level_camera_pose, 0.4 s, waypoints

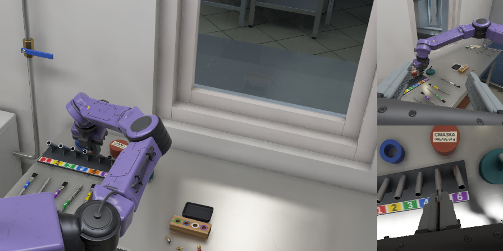R -221 1158 1579, 10 94 33, 96 0 -30, 8. L -527 901 1278, 90 7 42, 41 18 -90, 94. Camera 1243, 3 55 83, 100 -6 0
R445789645510594533596500470008 L368725570590507542541518410094

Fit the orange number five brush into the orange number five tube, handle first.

R445790645510594534596500470000 L368725569
